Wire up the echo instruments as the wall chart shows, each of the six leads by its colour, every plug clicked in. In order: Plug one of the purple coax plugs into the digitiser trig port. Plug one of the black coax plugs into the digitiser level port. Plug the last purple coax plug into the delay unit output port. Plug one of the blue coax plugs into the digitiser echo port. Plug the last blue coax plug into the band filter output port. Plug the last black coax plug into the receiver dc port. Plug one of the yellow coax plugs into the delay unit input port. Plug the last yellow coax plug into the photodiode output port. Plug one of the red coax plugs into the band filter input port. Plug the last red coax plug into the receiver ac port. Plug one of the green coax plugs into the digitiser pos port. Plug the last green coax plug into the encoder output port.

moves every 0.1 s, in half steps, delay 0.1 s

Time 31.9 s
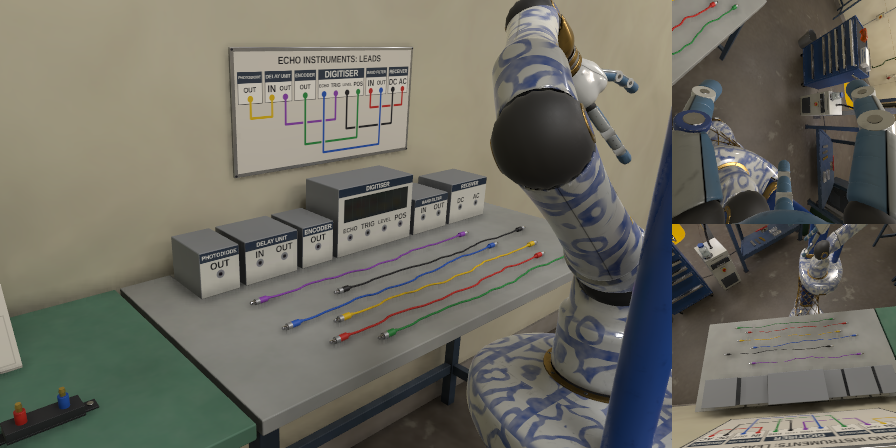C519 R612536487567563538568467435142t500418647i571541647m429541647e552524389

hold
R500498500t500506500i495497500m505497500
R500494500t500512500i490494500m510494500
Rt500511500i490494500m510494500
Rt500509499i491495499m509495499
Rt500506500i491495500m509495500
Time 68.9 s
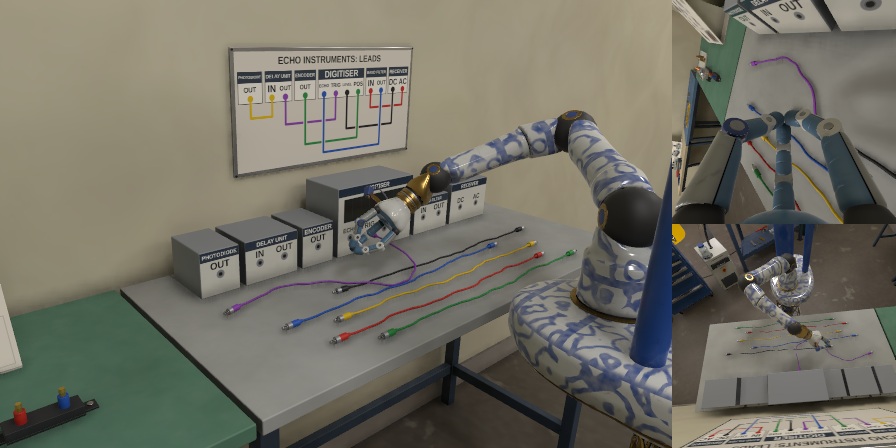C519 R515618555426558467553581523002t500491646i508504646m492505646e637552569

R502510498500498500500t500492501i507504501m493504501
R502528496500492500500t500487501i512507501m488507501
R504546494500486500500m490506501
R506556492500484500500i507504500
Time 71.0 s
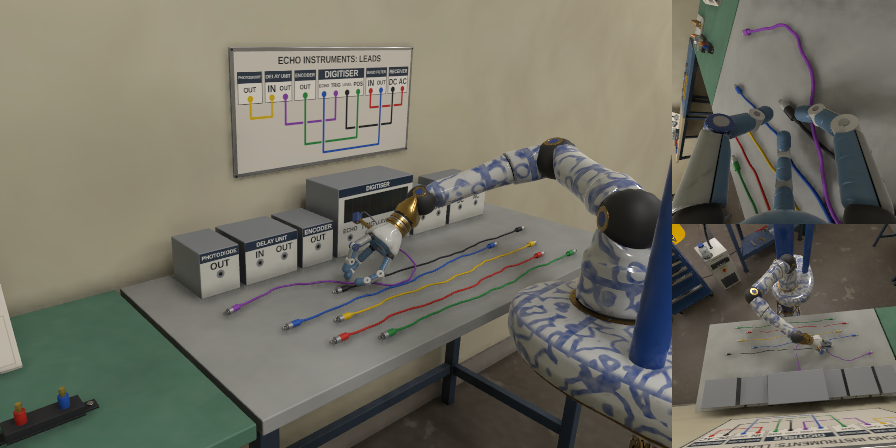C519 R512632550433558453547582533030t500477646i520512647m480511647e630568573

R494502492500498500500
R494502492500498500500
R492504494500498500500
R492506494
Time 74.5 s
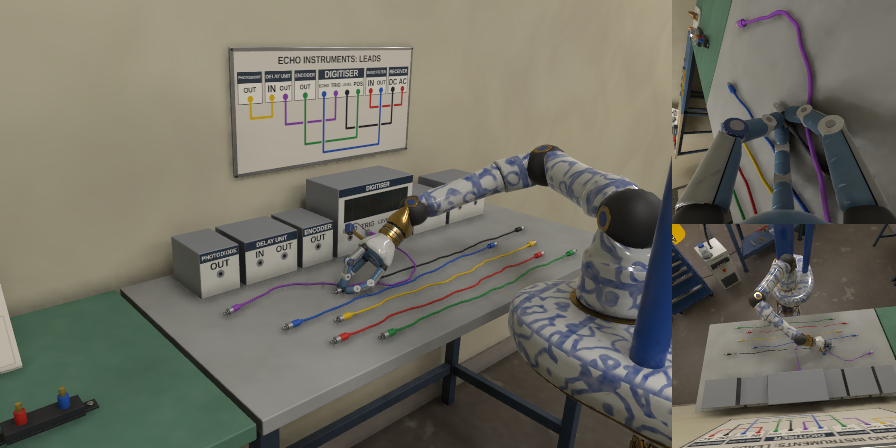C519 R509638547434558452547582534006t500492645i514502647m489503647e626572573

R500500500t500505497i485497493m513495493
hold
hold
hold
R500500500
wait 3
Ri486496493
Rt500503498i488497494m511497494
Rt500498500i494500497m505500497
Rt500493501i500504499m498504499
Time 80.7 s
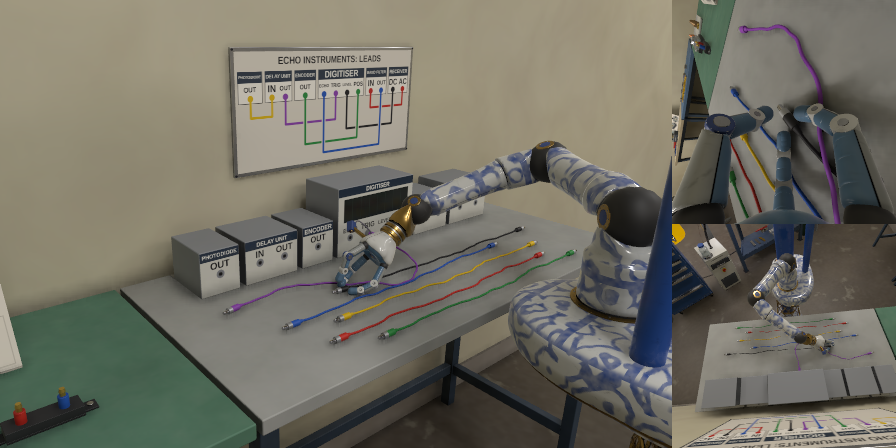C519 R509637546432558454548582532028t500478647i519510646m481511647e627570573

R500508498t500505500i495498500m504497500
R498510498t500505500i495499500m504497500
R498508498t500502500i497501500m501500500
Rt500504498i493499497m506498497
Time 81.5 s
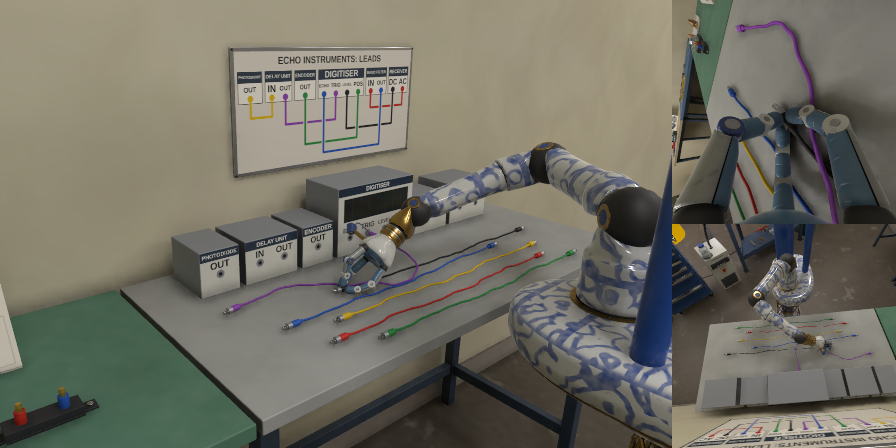C519 R509638546432558454548582533006t500492643i513502644m489504644e626571573

Rt500506497
hold
Rm516494491
Rt500506497
hold
R500498500
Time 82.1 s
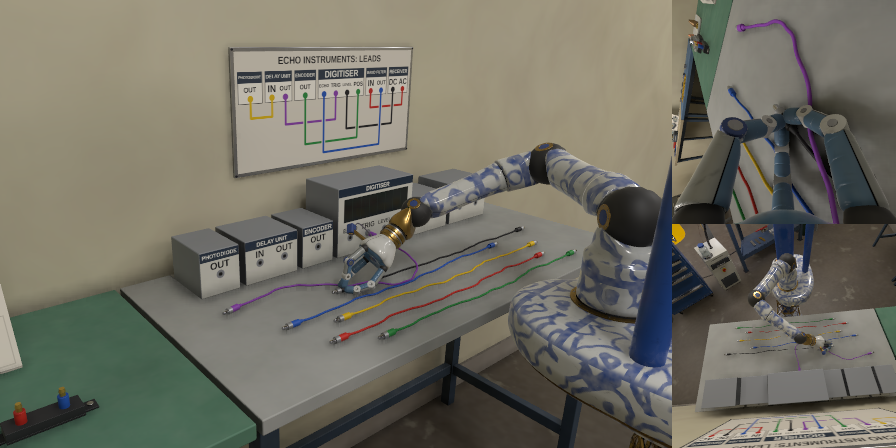C519 R509638546432557454548582532003t500494643i512501644m490503644e627571573

R500486500
R502468504t500506497
R509448512500506500500t500506497i483496491
R513434519500516500500
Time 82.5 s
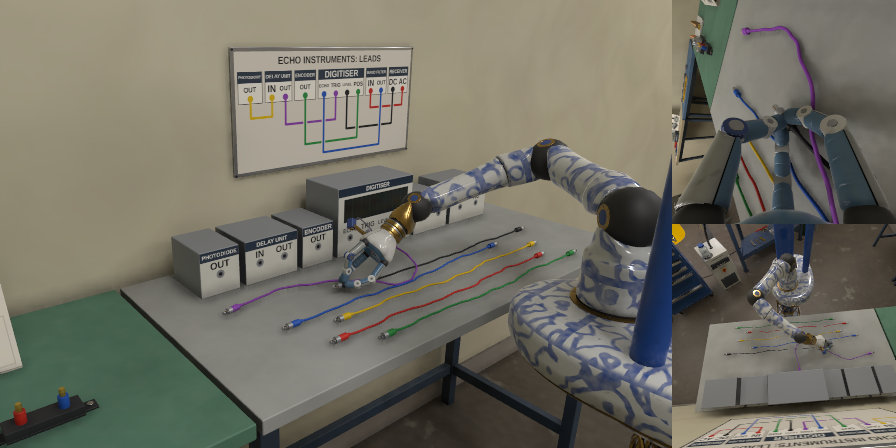C519 R510632547431558455548582531002t500495642i512502644m490503644e628565572

R517426529500524500500i483495491
R522426537500530500500
R528442543500534500500
R530464545500534500500
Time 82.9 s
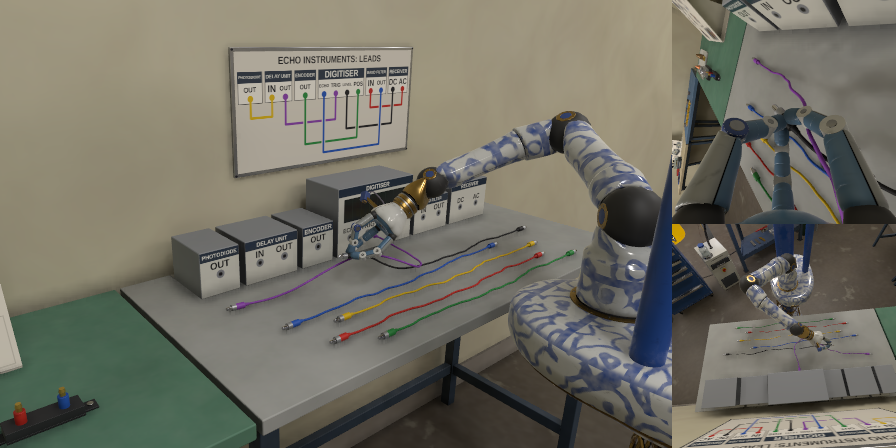C519 R514617555424558472554582520002t500495642i511502644m490503644e637548568

R532478547500536500500
R534486548500536498500
R536492548500534498500
R536498546502534498500m517494490
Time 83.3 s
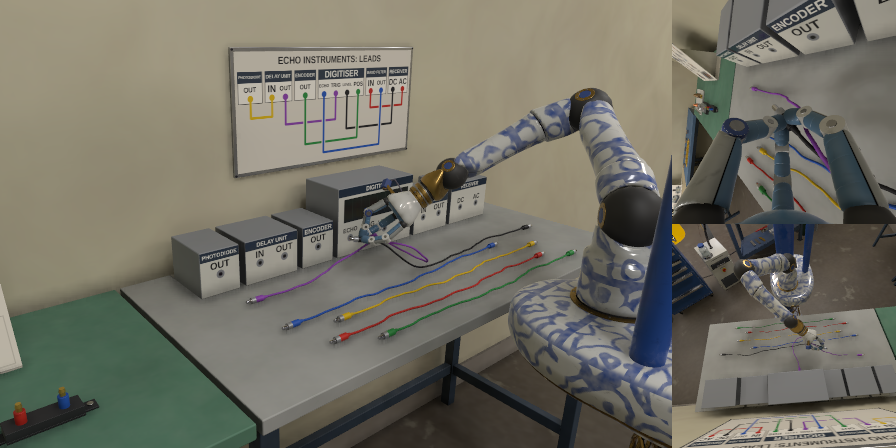C519 R522614566419559492558581505002t500495642i511502644m490503644e642536563

R536498548502536500500
R534498548500536500500
R534498550500536498500
R536500548500536498500e483454469
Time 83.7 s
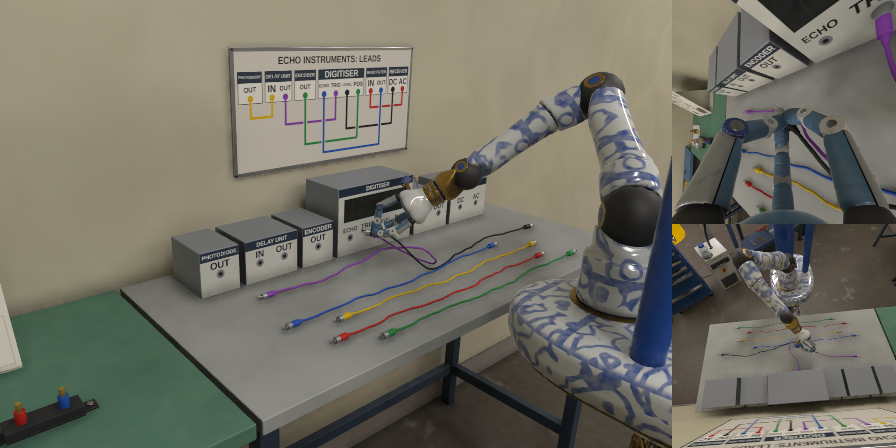C519 R530614578421559514558581489002t500495642i511502645m490503644e643527557

R534500548502534498500
R534498548502534498500
R532500549500536498500
R532504549500536498500
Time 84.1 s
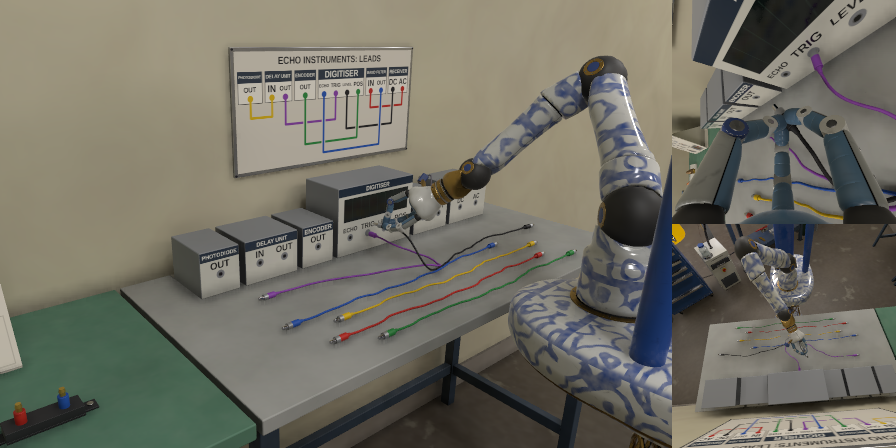C519 R538614589428560535554580474002t500495642i511502645m490503644e639520552

R530510553500536498500
R527518555502536498500
R521528557502534498500
R515540557500532498500
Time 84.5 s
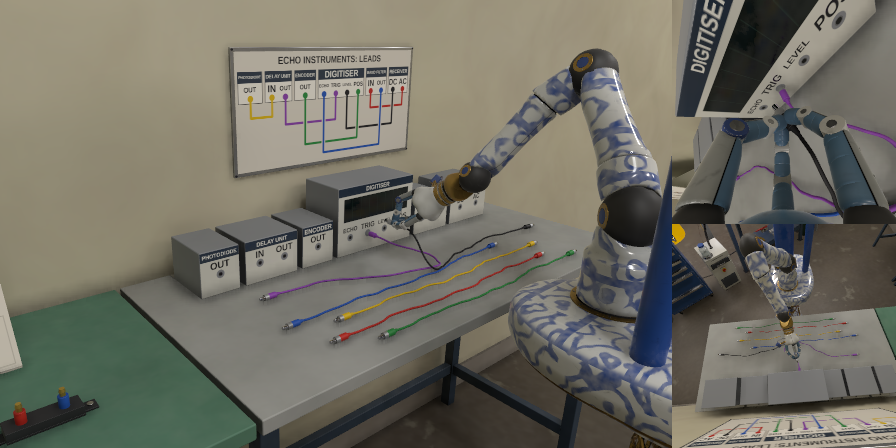C519 R544618602439560552545580461002t500495642i511502645m490503644e632519551

R506544550500524500500
R502544540500518500500
R499536530500514498500
R497526518502508498500
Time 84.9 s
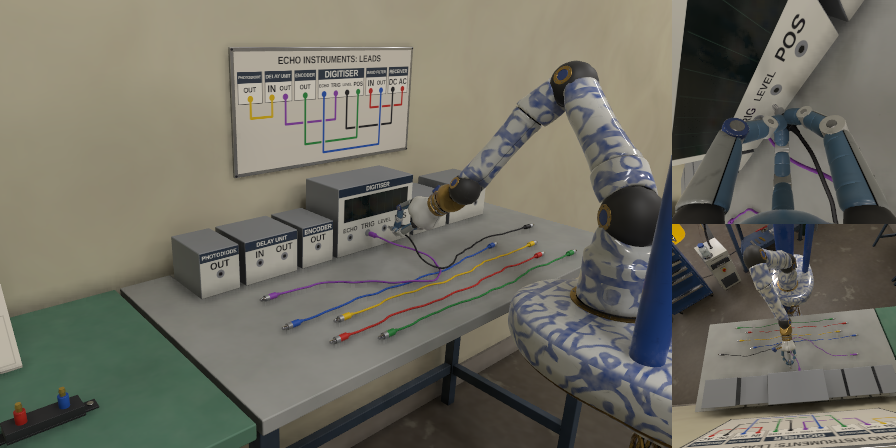C519 R545627612448560560539580454002t500495642i511502645m490503644e626525556

R498514508502504500500
R500504502500502500500
hold
hold
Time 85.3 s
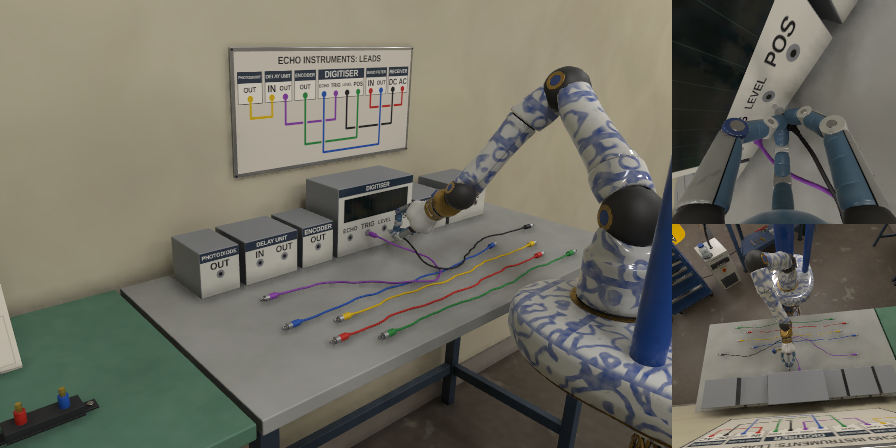C519 R545629613449560562538580454002t500495642i511502645m490503644e624527557

hold
hold
R500498502
R498496506496504496500
R496494508494506496500
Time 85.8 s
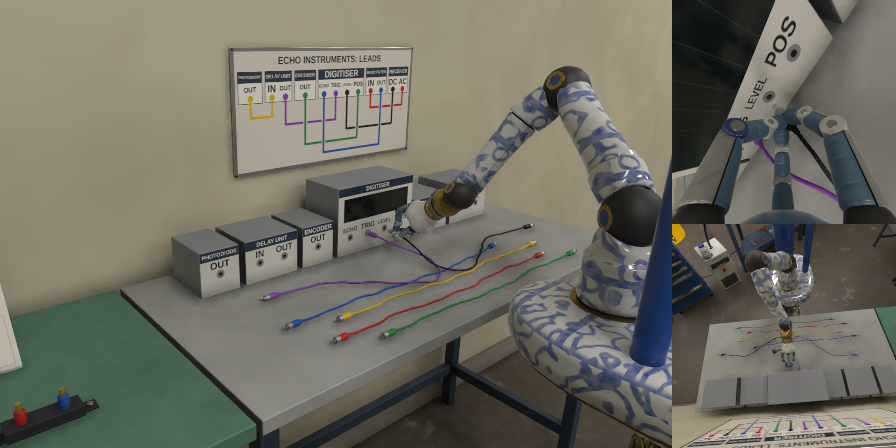C519 R545628614451562562539579452002t500495642i511502645m490503644e623526556

R494494506496504496500
R494496508496504496500i483494490
R494498508
R494498506
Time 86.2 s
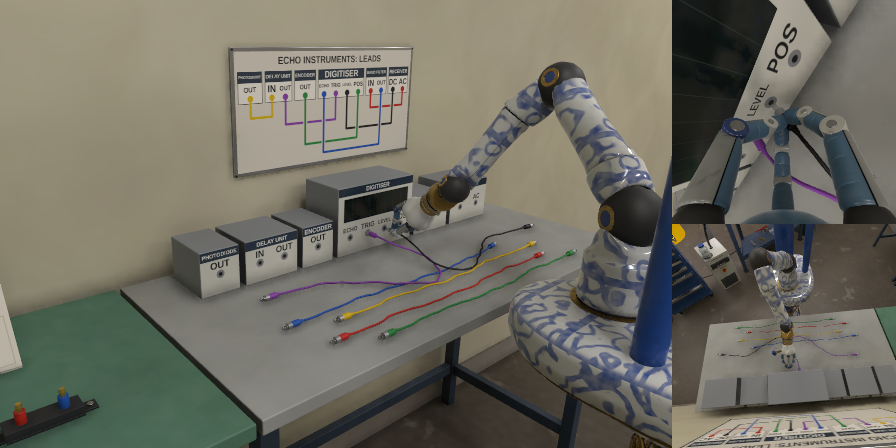C519 R544628615454564561539576449002t500495642i511502645m490503644e620525554

R494498508
R494500506
R494500504t500504497
R496500506
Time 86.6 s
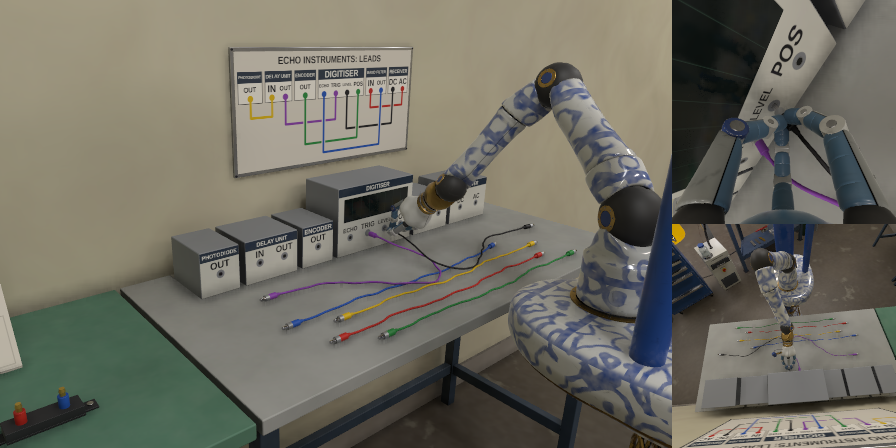C519 R543628617454565561539576449002t500496642i511502645m490503644e618525554

R496500506t500504498
R496498504
Rm517494490
hold
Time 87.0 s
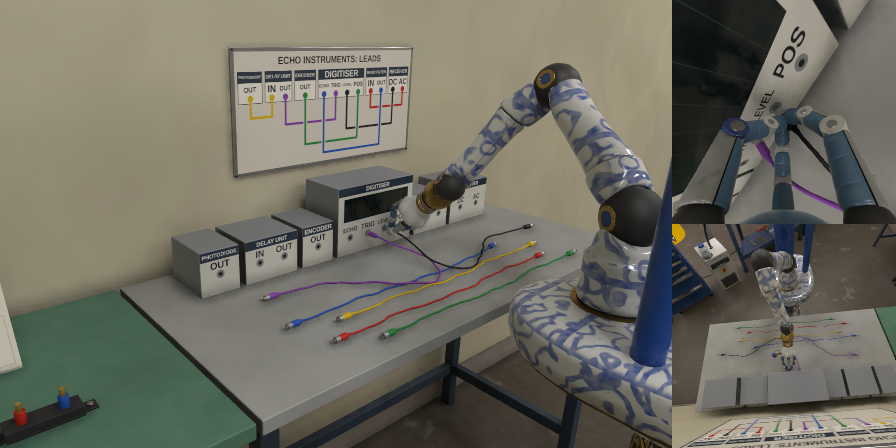C519 R542628617454565561539576449001t500496642i511502645m490503645e618525554

Ri482494489
R498500502
R500500500
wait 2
Ri482495489
Rt500502499i487496493m513495493
Rt500501499i496499498m504499498
Rt500499500i501500500m499500500
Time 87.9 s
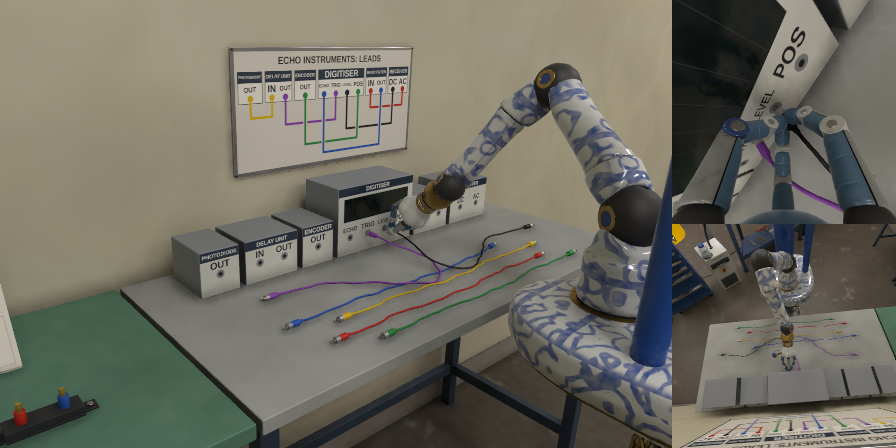C519 R542628617454564561539576449002t500496642i512502645m490503645e618525554

Rt500498500i501501500m499501500
Rt500497500i502501500m498501500
Rt500497500i502502500m498502500
Rt500492502i504504501m495504501
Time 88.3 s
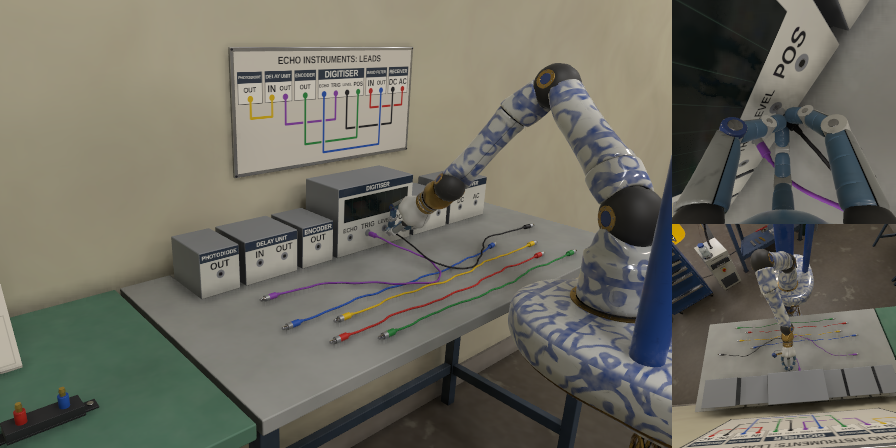C519 R542628617454564561539576449006t500493642i514503645m488504645e618525554

Rt500490503i504505501m495505501
Rt500490503i503505501m496504501
Rt500493503i502504501
R500502500t500496502m499502501
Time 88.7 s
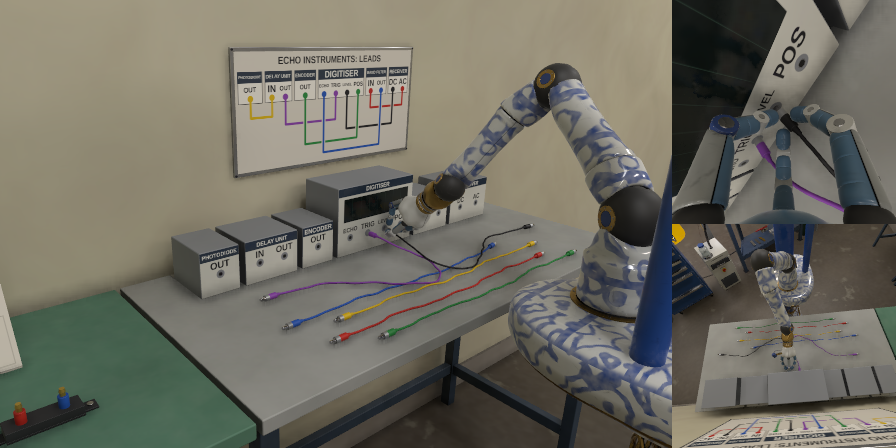C519 R542628617454564561539576449021t500482645i517508646m483509646e618525554

R502510500504496504500
R502514500510494508500i500501500
R502512500510496510500t500499500
R500510498508496508500
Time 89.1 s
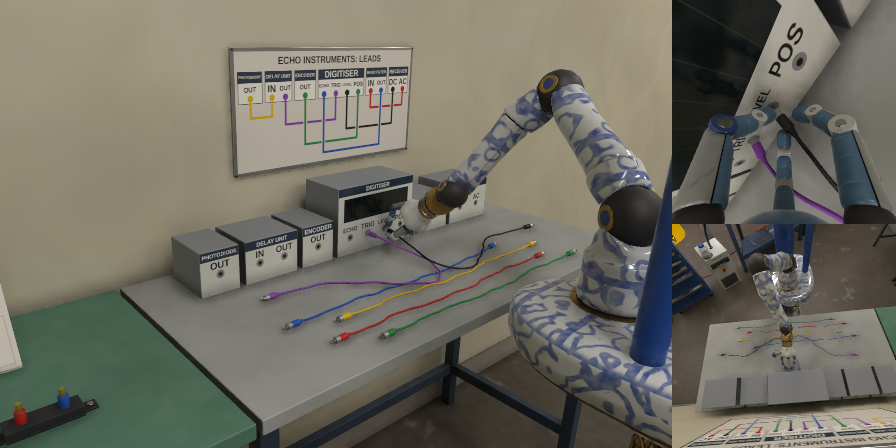C519 R542630617450559563537581454024t500480646i518510646m483510647e622530559

R500506498
hold
hold
Rt500499500i497499500m503498500
Rt500502500i497499499m503498499
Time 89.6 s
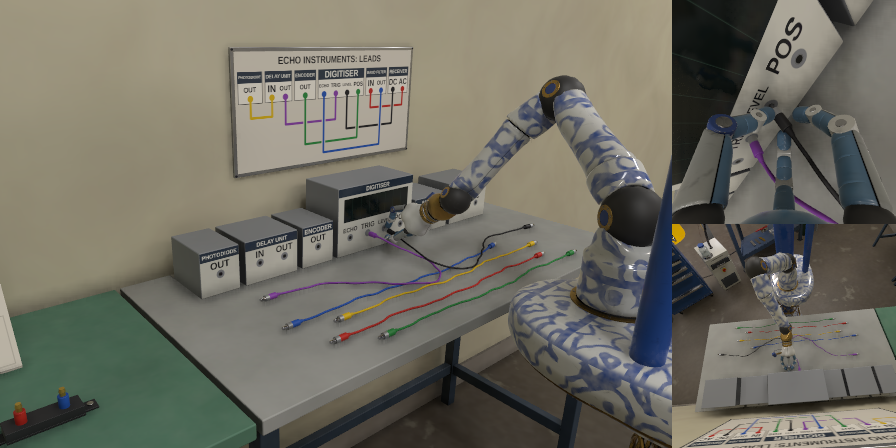C519 R542631617448557563536582456024t500479646i517510646m483510647e624532560

Rt500506498i493496497m507495497
Rt500507498i493496497m507496497
Rt500505498i495497498
Rt500505498i496498498
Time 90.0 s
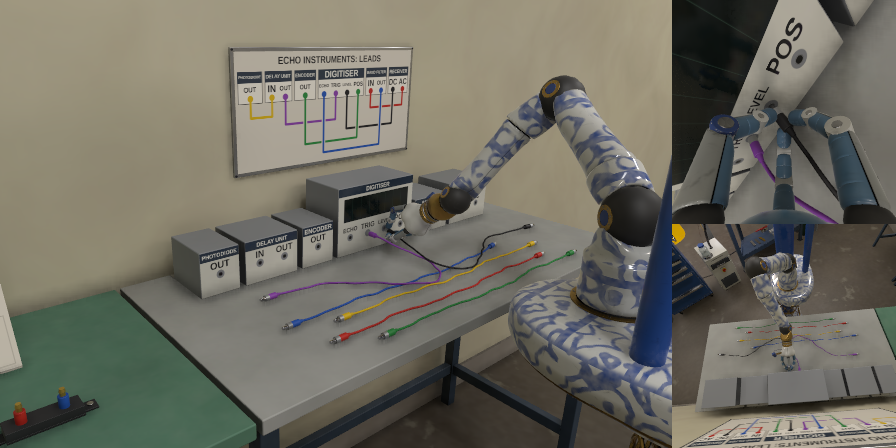C519 R542631617448557563536582456015t500482646i512507645m487507645e624532560

Rt500506498i495497498m506496497
R500494500i494496497m507496496
R500488500t500507497i493496496m508495495
Rt500507497i492495496m509494495
Rt500507497i491495495m510494495
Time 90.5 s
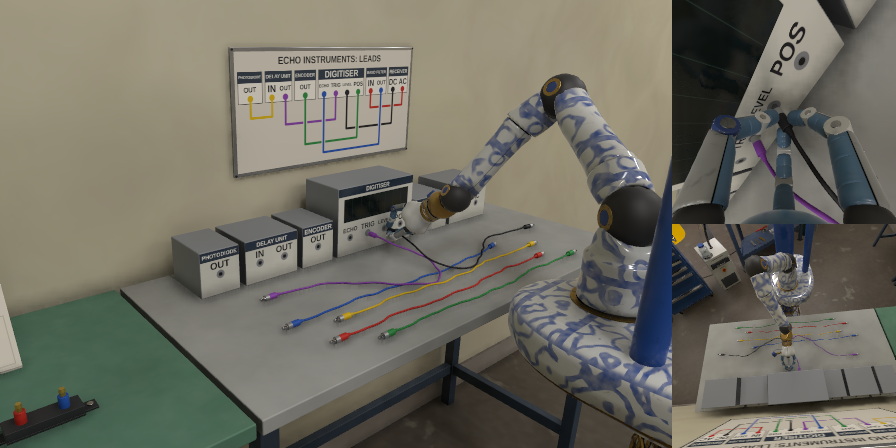C519 R542629617448557563536582456012t500485645i512506644m488506644e624531559

Rt500507497i489495495m511494494
Ri488495494m512494494
Rt500508496i488494493m513494493
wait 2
R496500504
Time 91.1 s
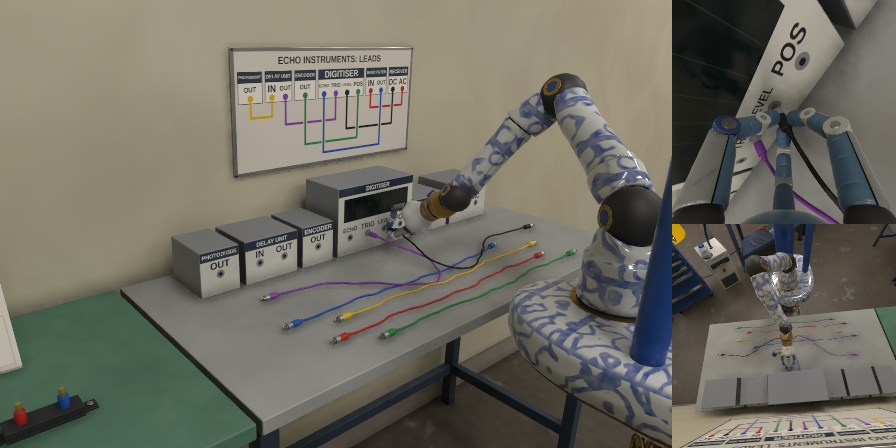C519 R542629617448557563536582456011t500486645i511506644m488506645e624531559

R492500510
R489500513i487494493m514493492
R489500515t500509496i485493491m516492490
R487500517t500510495i482491489m518490488
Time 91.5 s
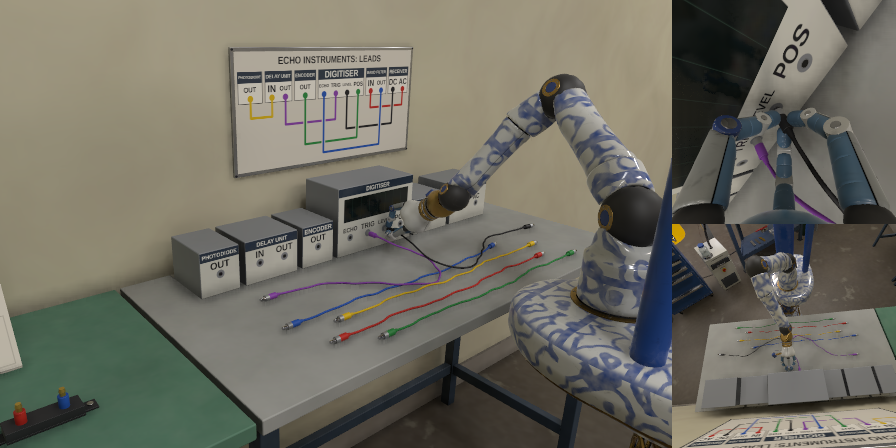C519 R541629618448557563536582456010t500487644i511507644m489507645e623531560

R487500517t500510495i481489488m520489487
R489502513t500508496
R492500508m520488487
R498500502t500507497
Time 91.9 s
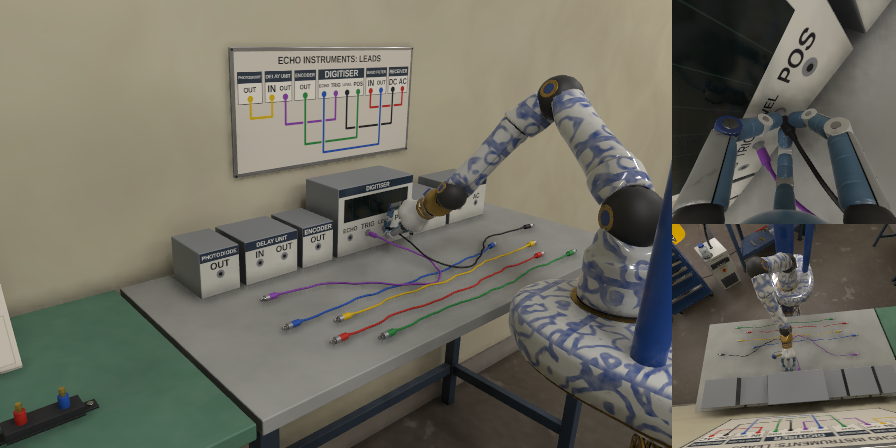C519 R540629620448557563536582456009t500489643i510508644m489508645e622532560

R502500496i481489487
R504500494
R504500494
R504500494t500504498i486495492m514493491
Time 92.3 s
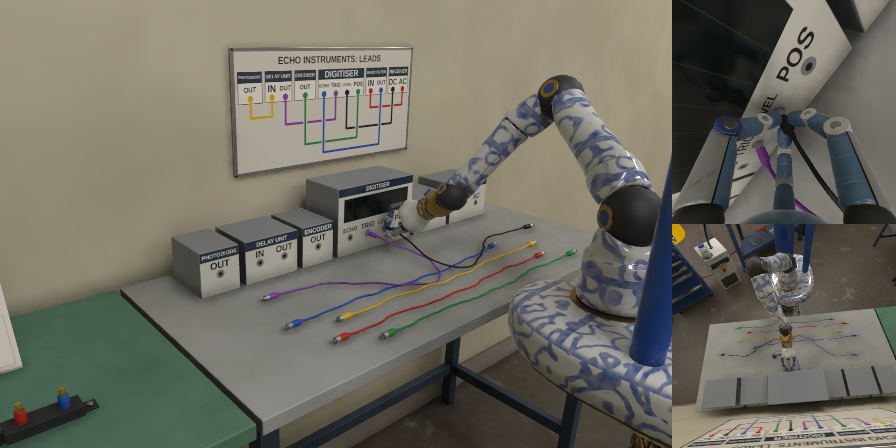C519 R541629619448557564536582456009t500488644i511506644m489507645e623532560

Rt500506497i484494491m516493490
Rt500508496i481494489m518492488
Rt500511495i479492487m521491487
R500498500500500500500
Rt500510495i479493487m521491486
R502500498
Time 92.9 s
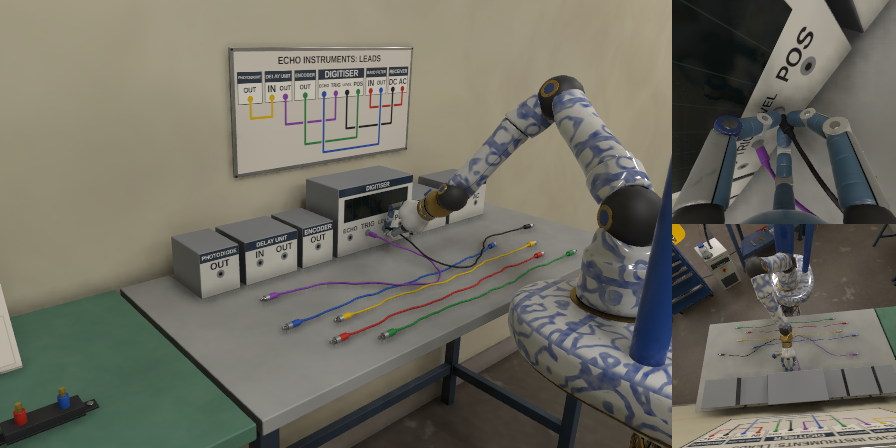C519 R541629619448556564536583456009t500488644i511507644m489507645e623532560

hold
R500500500500500500500
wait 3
Rt500507496i481492488m520492487
Rt500503498i491497495m509496495
Rt500499500i500501500m499500500
R508494490i501501500m499501500
R519488477498498500500t500499500i501501500m499501500
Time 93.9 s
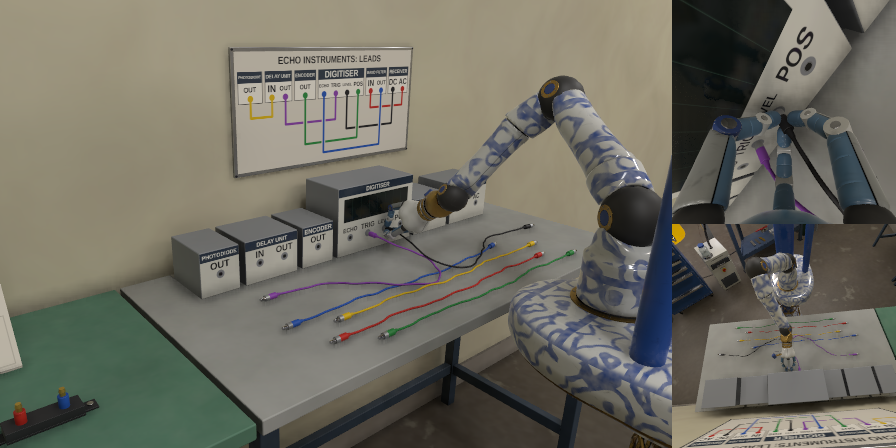C519 R541629619448556564536583457012t500486644i512507645m487507646e624531560

R529472467498494500500t500498500i501501499m499501499
R532454464500488500500t500495501i503502500m497502500
R522442457500480500500t500494502i505503501m495503501
R508434448498472500500t500494502i505502502m495503501
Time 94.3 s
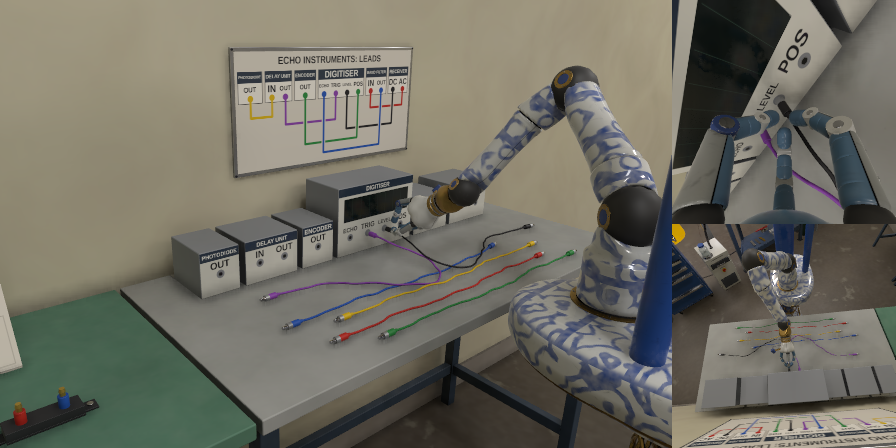C519 R547622611444557560539582459018t500483644i514509645m485509645e633523554

R481448439498466500500i504502502m496502501
R455472432500462500500t500497501i503501501
R433490429500462500500
R425500427500464500500
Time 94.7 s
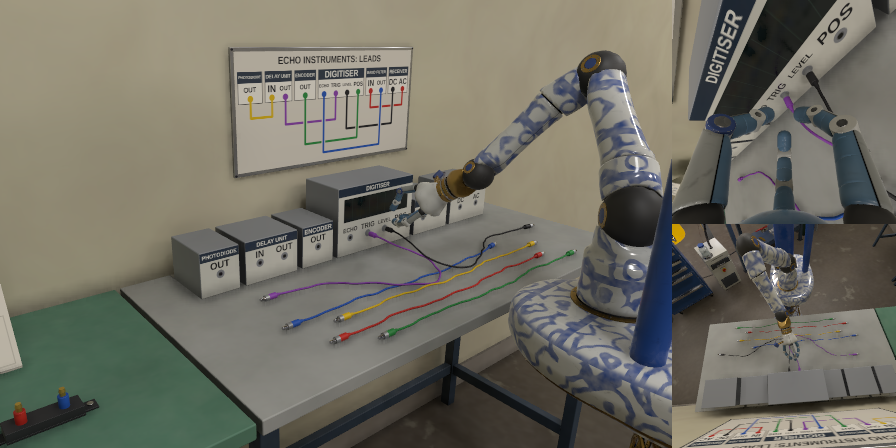C519 R540613597431557544548582469028t500478646i519511646m481511646e638520551

R421504428500464502500t500499500
R423504429498464502500
R425504427498464500500
R423504427500464500500
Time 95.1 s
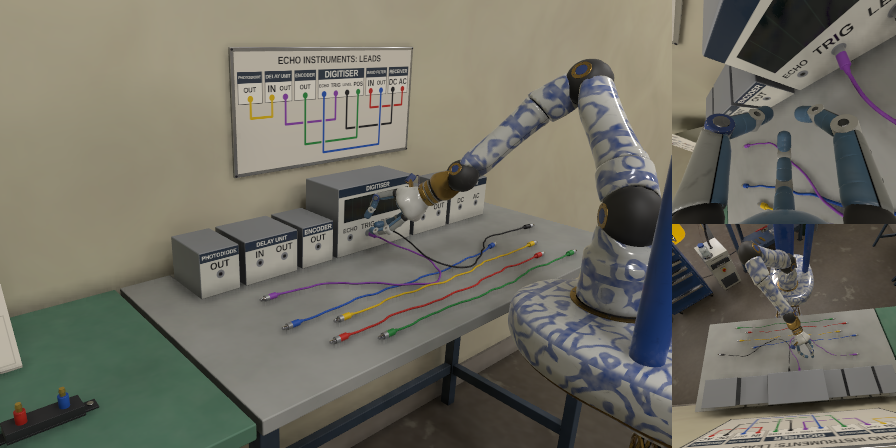C519 R523613581422557524555582483029t500477646i519511646m481511646e632525556

R421504428500464502500
R423504429500464502500
R423504429498464500500
R423504427498466500500
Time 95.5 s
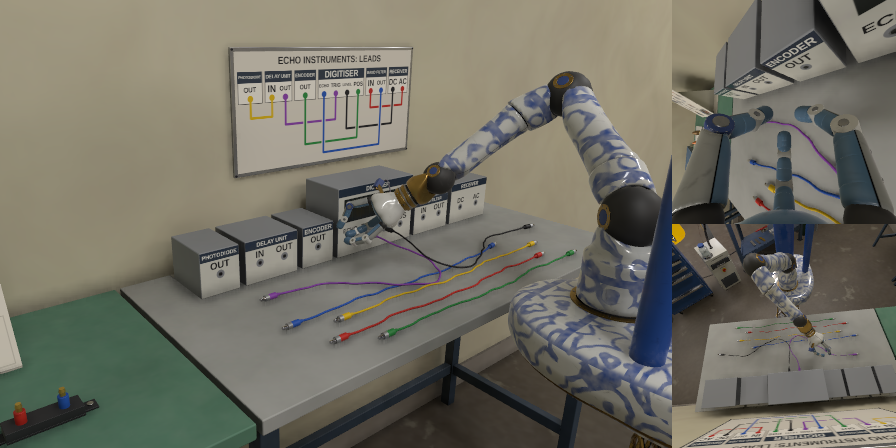C519 R506614564418557502557582498029t500477646i519511646m481511646e622533560

R423508429500466502500
R423512429500464502500
R427526439500466500500e441570513
R434542447500468500500
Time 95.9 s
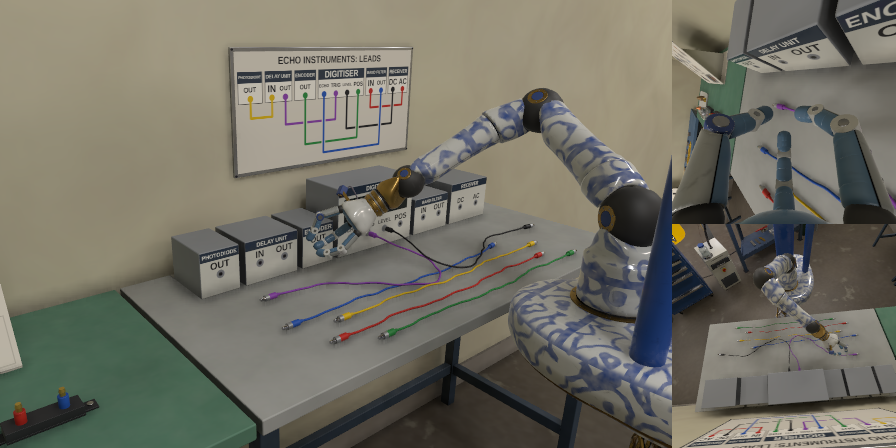C519 R488616548420557480555582513029t500477646i519511646m481511646e609545563

R448554462500474500500
R467556477500482502500
R477548489500488502500
R484536493500492500500
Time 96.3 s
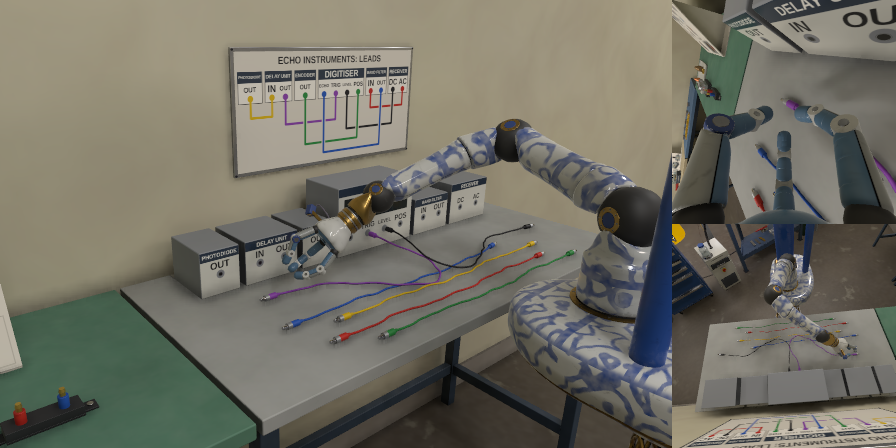C519 R478628541425557467552582523029t500477646i519511646m481511646e600561564

R492522496
hold
hold
hold
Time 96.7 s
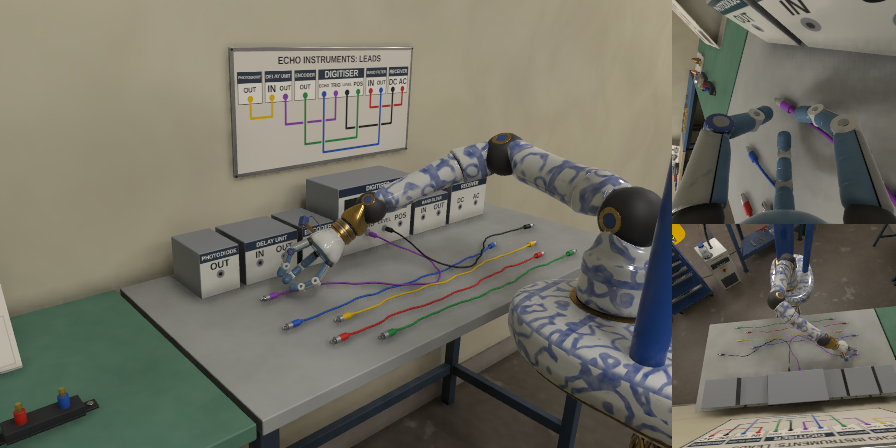C519 R477632540426557465551582524029t500477646i519511646m481511646e598564564

R500500500
R498500498
R492500496500498500500
R490500496500496500500
R490500494
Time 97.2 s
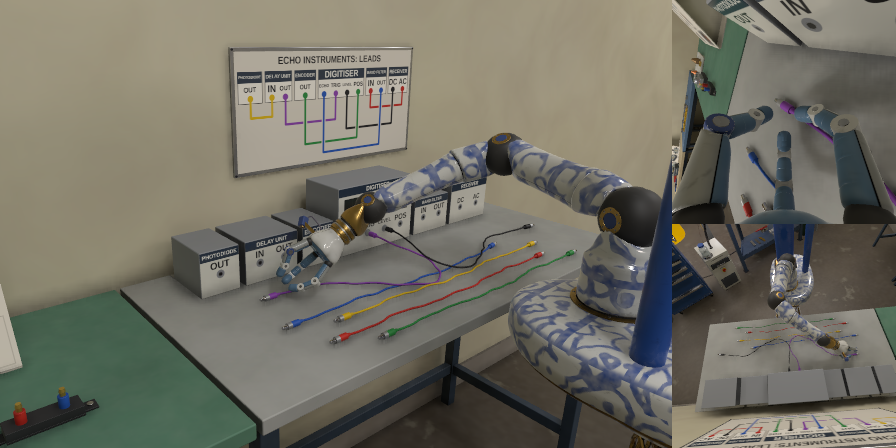C519 R476632540426557464551582525029t500477646i519511646m481511646e597565563

R490498494500498502500
R490500494
R490500494500498500500
R492500494
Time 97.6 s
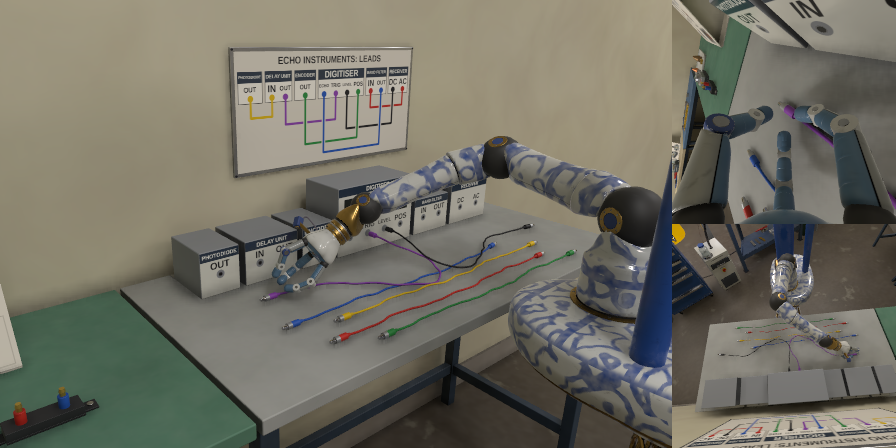C519 R473632539426556463550583525029t500477646i519511646m481511646e595566563

R492500496500498500500
R490502496
R490504494500498500500
R492506494
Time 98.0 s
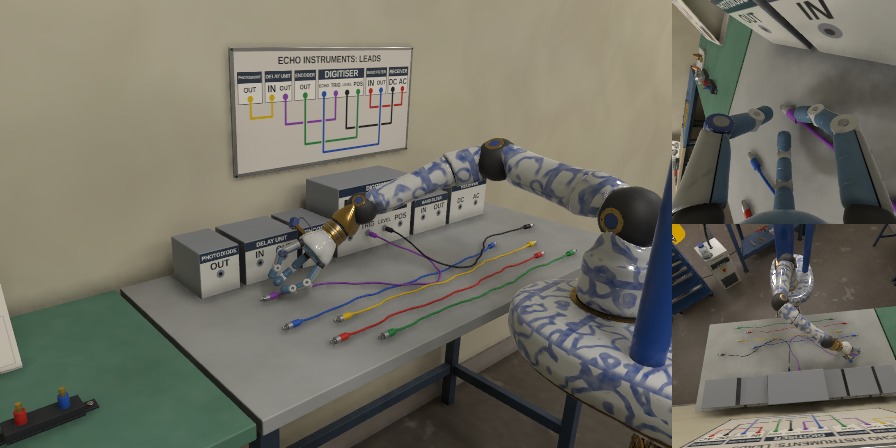C519 R471632538427557462550583526029t500477646i519511646m481511646e593567561

R494506496
R494508496
R494508496
R494508496
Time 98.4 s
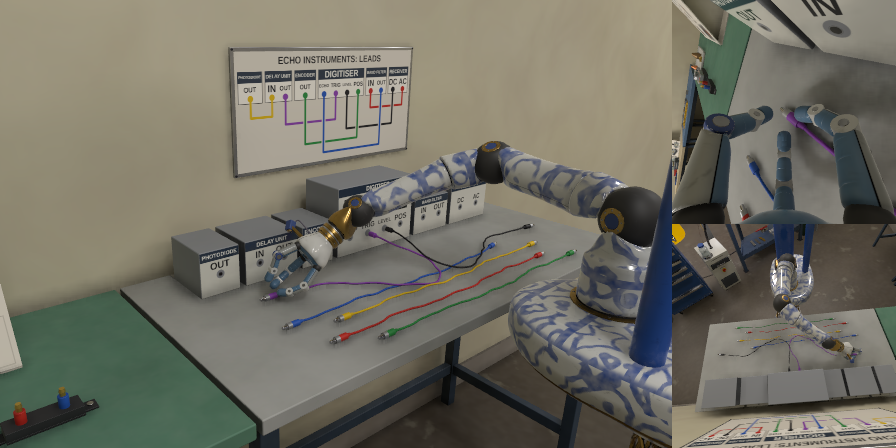C519 R470634537427557461550583526029t500477646i519511646m481511646e591569561

R496508498
R498508500
R500508500
R502508500
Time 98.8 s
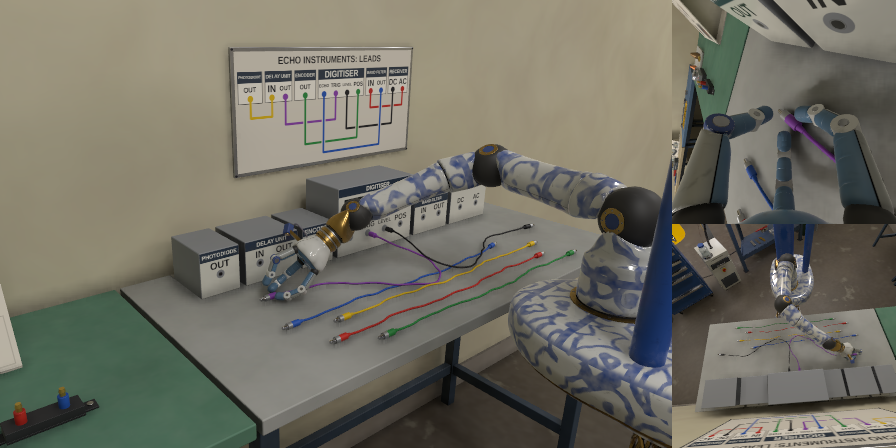C519 R469636536427556461550583526029t500477646i519511646m481511646e590570560

R502508500
R500506500
R500508500
R500510500t500501500
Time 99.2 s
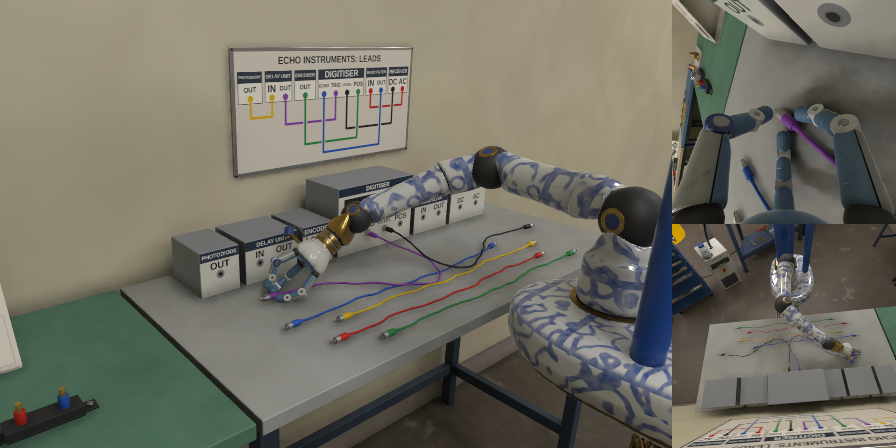C519 R469637536427556461550583526029t500477646i519511646m481510646e590571560

R500498500t500504501i496499501m504500501
Rt500504500
Rt500505500i496499500m504499500
Rt500504498i496498498m504498498
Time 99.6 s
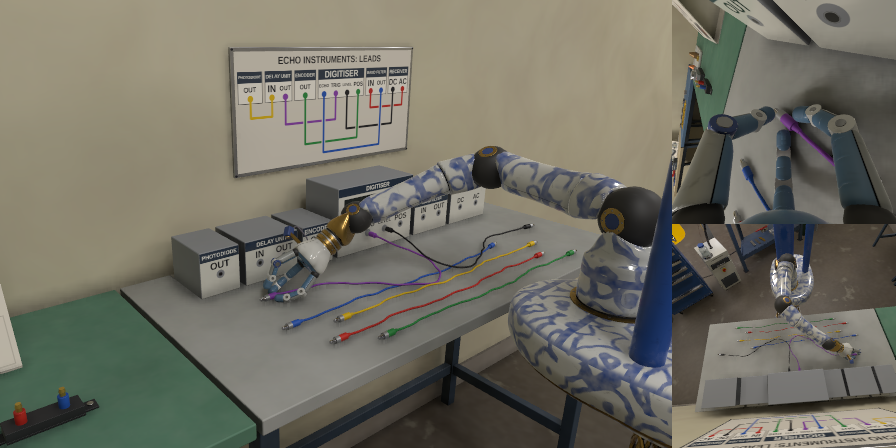C519 R469637536427557461550582526022t500481647i516509647m483509647e590571560

Rt500504499i495497498m504498498
Rt500503499m504498498
R500500500t500504499i494497498m506497498
R500504500t500508496i489494494m511494494
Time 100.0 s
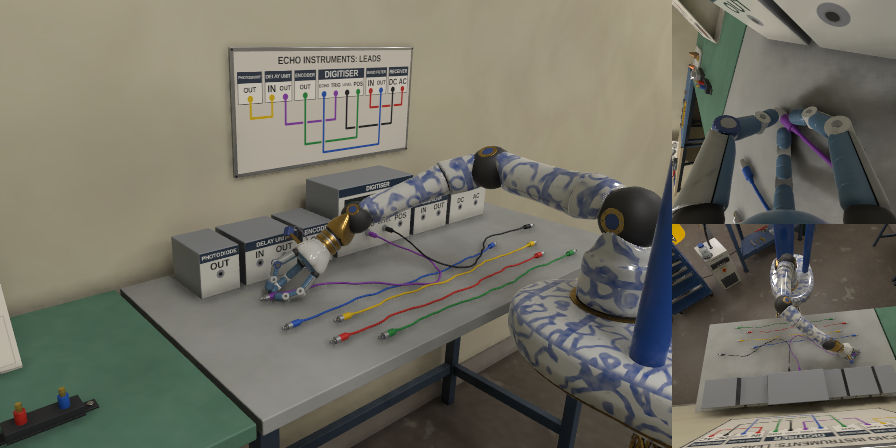C519 R469637536427557461550583526014t500485645i513507646m486508645e590571560

R500506498t500506497i490495495m510495495
R500504500t500508495i486493491m515493491
R500502500t500506497i486495492m515494492
hold
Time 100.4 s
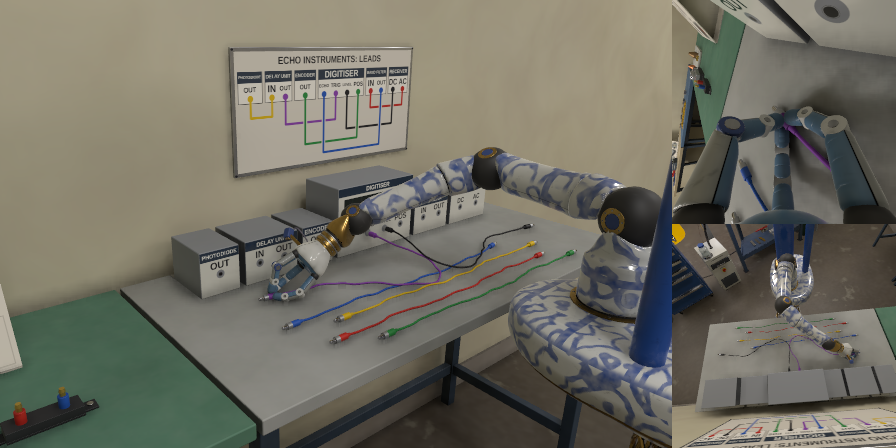C519 R469638536427556461550583526004t500493641i511502643m488503644e590572560

hold
hold
R502484500
R504466502500502500500
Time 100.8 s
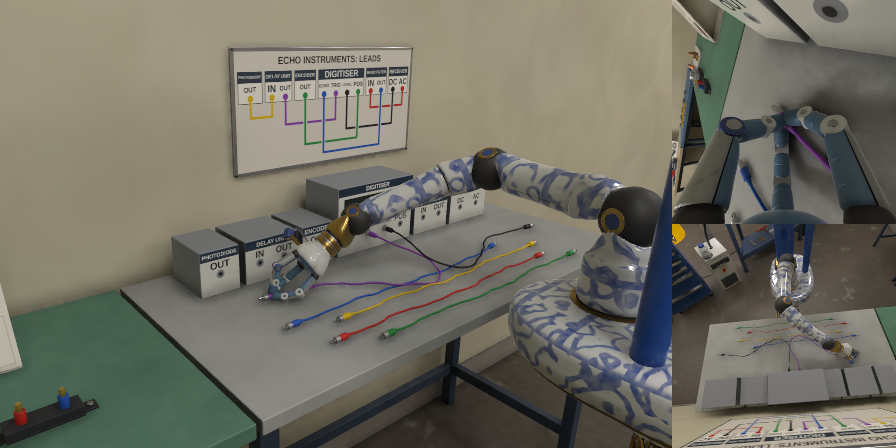C519 R469638536427557461550582526003t500494641i511502643m489503644e590571560

R508450508500510500500
R513440511500518500500
R515444511500526500500
R515456513500532500500
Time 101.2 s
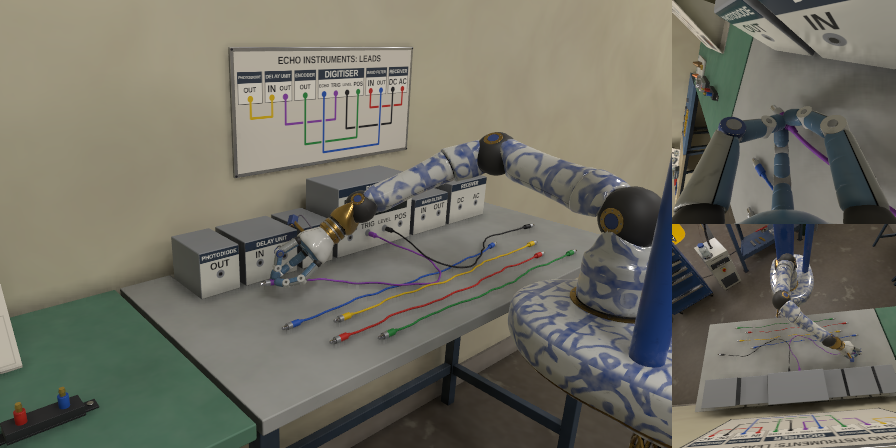C519 R471627538424557469552583521003t500494641i511502643m489503644e594556560

R515470513500536500500m515496492
R515480511500536502500
R514486509500536502500
R514492509500536500500
